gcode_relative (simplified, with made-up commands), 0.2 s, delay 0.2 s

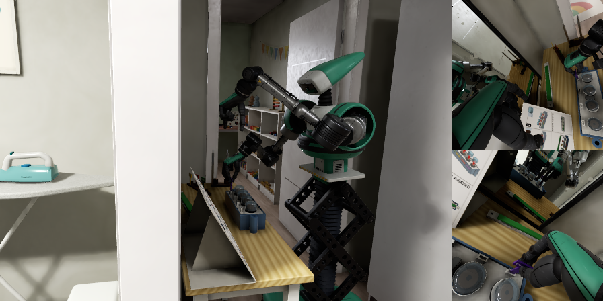R 440 -109 140, 4 1 -100, 99 -12 3, 0, tips 15 36 124, 24 50 126, 7 51 125, -10 42 56, -22 42 51. L 505 147 424, 0 0 -100, -50 87 0, 48, tips 15 -4 124, 15 -90 125, 6 -44 74, -10 -41 66, -22 -40 60. Base. Camera 826 1310 549, -24 -95 -18, -97 24 3

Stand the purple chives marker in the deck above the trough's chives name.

T1 G91 G1 X0.5 Y-0.1 Z-5.2 A0.0 B-0.5 C0.0 S0.0
T2 G91 G1 X0.0 Y0.0 Z0.0 A0.0 B0.0 C0.0 S48.2
